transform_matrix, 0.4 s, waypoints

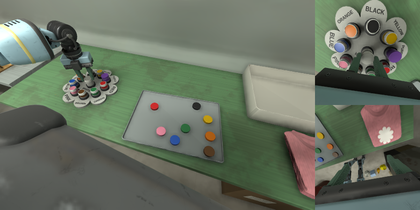R 393 -304 1084, 0 0 -100, 0 -100 0, 110. L 477 553 911, 1 1 -100, 60 -80 0, 36. Base. Head 25 52. Camera 175 31 1318, 56 26 -78, 42 -91 0
right matrix: 1.000 0.000 0.001 0.393 0.000 -1.000 0.001 -0.304 0.001 -0.001 -1.000 1.084; gripper: 0.110
left matrix: 0.803 0.596 0.008 0.477 0.596 -0.803 0.006 0.553 0.010 0.000 -1.000 0.911; gripper: 0.036
base: 0.000 0.000 0.000
head: 0.435 0.902

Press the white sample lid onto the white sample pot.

right matrix: 1.000 0.000 0.000 0.394 0.000 -1.000 0.000 -0.303 0.000 0.000 -1.000 1.083
left matrix: 0.808 0.589 0.001 0.477 0.589 -0.808 0.002 0.553 0.002 -0.002 -1.000 0.885; gripper: 0.028
